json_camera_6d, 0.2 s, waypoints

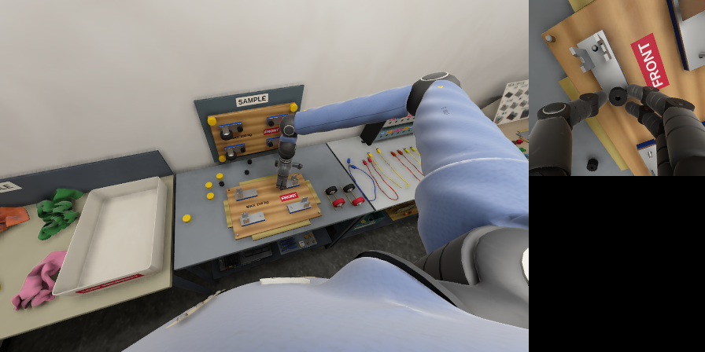R 102 29 980, 1 61 80, -24 77 -59, 28, tips 0 -26 177, 15 25 178, -15 25 179. Camera 864, 0 -61 -79
{"arm": {"position": [0.102, 0.029, 0.980], "rotation": [0.972, 0.185, -0.147, -0.236, 0.774, -0.587], "gripper": 0.028, "thumb": [0.000, -0.026, 0.177], "index": [0.015, 0.025, 0.178], "middle": [-0.015, 0.025, 0.179]}}

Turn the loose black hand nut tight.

{"arm": {"position": [0.101, 0.029, 0.980], "rotation": [0.984, -0.144, 0.107, 0.180, 0.782, -0.596], "gripper": 0.029, "thumb": [0.000, -0.026, 0.177], "index": [0.015, 0.025, 0.178], "middle": [-0.015, 0.025, 0.179]}}
